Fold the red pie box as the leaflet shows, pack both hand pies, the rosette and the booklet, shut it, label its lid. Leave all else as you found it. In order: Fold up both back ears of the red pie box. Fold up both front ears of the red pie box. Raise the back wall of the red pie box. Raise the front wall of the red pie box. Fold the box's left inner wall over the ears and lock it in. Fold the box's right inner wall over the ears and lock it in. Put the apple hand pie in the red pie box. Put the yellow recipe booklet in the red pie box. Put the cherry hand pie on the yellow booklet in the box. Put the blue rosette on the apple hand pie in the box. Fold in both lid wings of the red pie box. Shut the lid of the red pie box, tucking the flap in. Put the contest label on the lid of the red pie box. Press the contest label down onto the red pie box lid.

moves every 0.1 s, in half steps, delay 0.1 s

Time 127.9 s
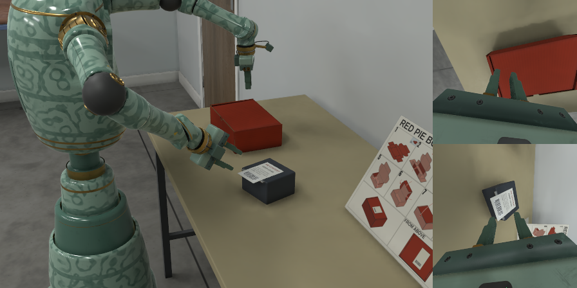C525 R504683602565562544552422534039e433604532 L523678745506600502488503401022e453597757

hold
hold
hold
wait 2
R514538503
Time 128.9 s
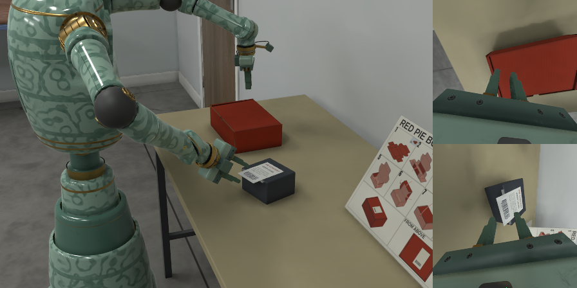C525 R510694604565562544551421535039e437613536 L523678745506600502488503401022e453597757

R523520518
R515512511
hold
hold
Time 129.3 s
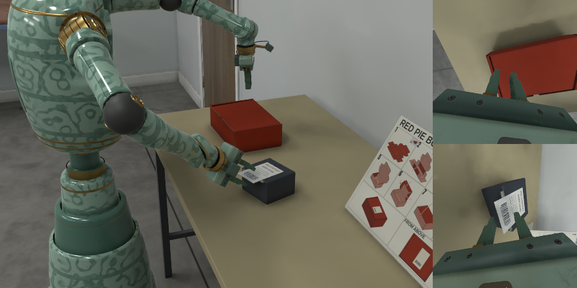C525 R514698607565562544551421535039e441619539 L523678745506600502488503401022e453597757

L497498499
R500498500500500500461
hold
hold
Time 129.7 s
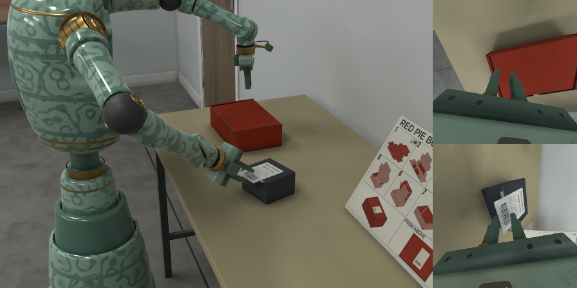C525 R513699607565562544552422535010e441619539 L522677745506600502488503401022e453596757

hold
R500500500
R491484495
R485464489
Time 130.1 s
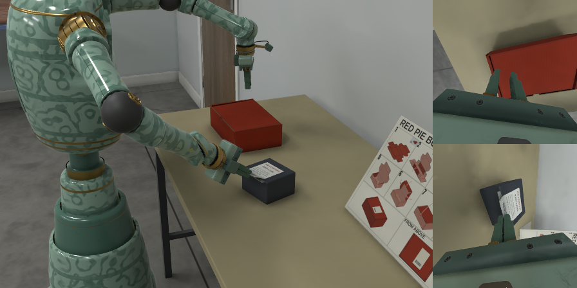C525 R513695607566561545550420534000e440617538 L522678745506600502488503401022e453597757

R483444490
R488424492
R488418492
R494414496500500500500
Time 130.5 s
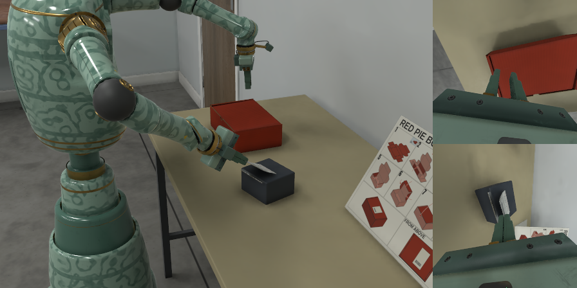C525 R510682605565562544551421535000e438609535 L522677745506600502488503401022e453596757

R495414498
R496432500
R497466499
hold
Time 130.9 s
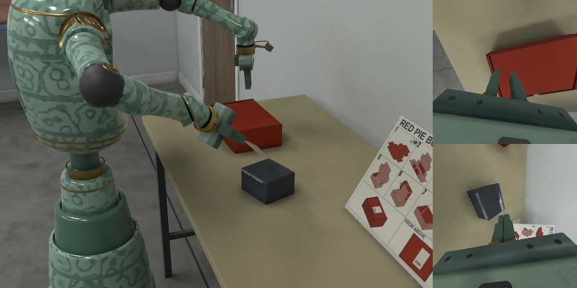C525 R509667604565562544551421535000e432599531 L522677745506600502488503401022e453596757

R500500500
hold
R497486519501502497500 L498474501
R498464551504506494500 L498428501
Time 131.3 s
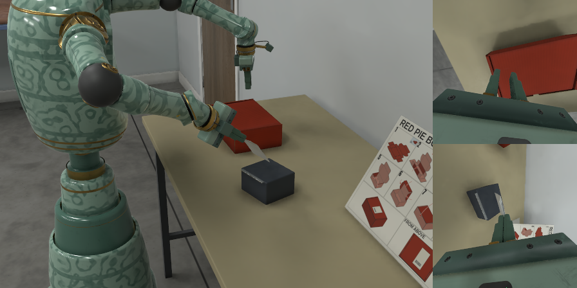C525 R509666604565562544551421534000e432599531 L522677745506600502488503401022e453596757

R499462583505508491500 L500420500
R498480601504508489500e568548536 L500456500
R497498610504508489500 L500490500
R498502612506508489500
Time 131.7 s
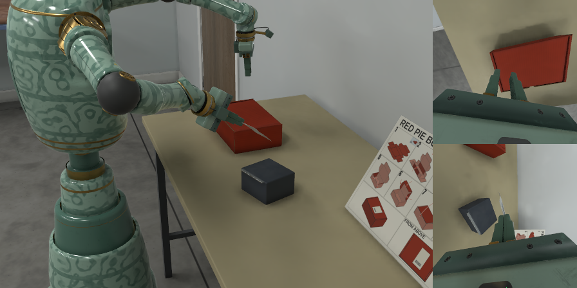C525 R509661623571556542547417530000e440605535 L522665745507600502488503401022e451589760

R495504611507508491500
R495502611504508489500
R497504610504510489500
R497506610505510491500
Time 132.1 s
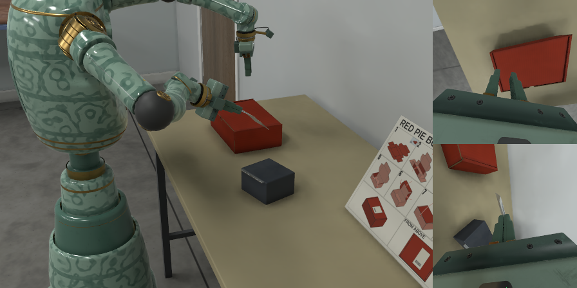C525 R509662647578549540543413524000e457622551 L522665745506600502488503401022e452589760

R495508609505508491500e535570613
R493508610506508489500e526562615
R495510609506508489500
R495510611504506489500
